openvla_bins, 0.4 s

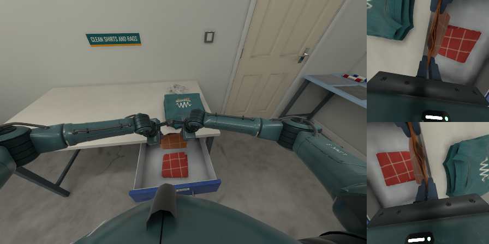R -5 61 645, -27 34 90, -11 -94 33, 4. L -116 74 633, 15 32 94, 10 94 -33, 7. Base. Head -7 43. Camera 1380, 0 -73 -68

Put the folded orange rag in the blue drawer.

126 145 161 125 128 128 0 127 145 161 126 129 127 18 128 128 128 128 128
